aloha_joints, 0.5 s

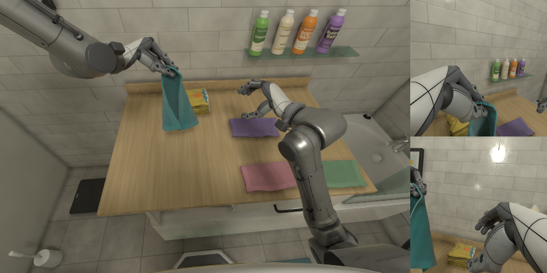R joints 7 18 -10 143 20 -66 39, 554 -142 1204, 45 55 -70, 85 -5 52, 59, tips 12 13 134, 25 88 135, 7 88 135, -11 89 131. L joints 133 49 -142 127 150 35 26, 617 75 1289, 9 -71 -70, -95 16 -28, 0, tips 16 -39 136, 26 -53 135, 6 -53 136, -11 -51 132. Torso joints 897. Base. Head -5 52. Camera 130 25 1591, 61 -7 -79, -8 -100 2
[2.325, 0.847, -2.482, 2.216, 2.614, 0.607, 0.457, 0.00, 0.016, -0.039, 0.136, 0.026, -0.053, 0.135, 0.006, -0.053, 0.136, -0.011, -0.051, 0.132, 0.116, 0.311, -0.176, 2.491, 0.349, -1.154, 0.674, 0.57, 0.012, 0.013, 0.134, 0.025, 0.088, 0.135, 0.007, 0.088, 0.135, -0.011, 0.089, 0.131, 0.897, 0.000, 0.000, 0.000, -0.085, 0.908]

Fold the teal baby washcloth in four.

[2.159, 1.035, -2.339, 2.144, 1.960, 0.392, 0.842, 0.00, 0.019, -0.060, 0.129, 0.022, -0.043, 0.132, 0.006, -0.047, 0.133, -0.011, -0.052, 0.132, 0.117, 0.311, -0.174, 2.492, 0.350, -1.156, 0.676, 0.57, 0.012, 0.014, 0.134, 0.025, 0.088, 0.136, 0.007, 0.089, 0.135, -0.011, 0.089, 0.131, 0.896, 0.000, 0.000, 0.000, -0.085, 0.908]
